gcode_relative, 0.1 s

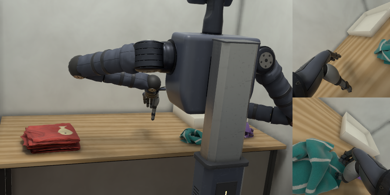R 375 -242 15, 1 0 -100, 96 -27 1, 36, tips 15 20 124, 21 72 126, 4 71 125, -13 73 121, -28 75 109. L 424 55 137, 20 -7 -98, -92 34 -21, 96, tips 15 12 123, 21 -105 125, 4 -106 125, -13 -107 122, -28 -103 103. Base. Camera -1078 632 610, 91 -33 -24, -32 -95 7

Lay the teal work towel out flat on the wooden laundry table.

T1 G91 G1 X-1.4 Y0.1 Z0.1 A0.0 B0.0 C0.0 S27.9
T1 M100 (thumb) -0.2 1.0 0.0
T1 M100 (index) 0.0 -1.6 0.0
T1 M100 (middle) 0.0 -1.3 0.0
T1 M100 (ring) 0.0 -1.3 0.0
T1 M100 (little) 0.0 -0.9 0.0
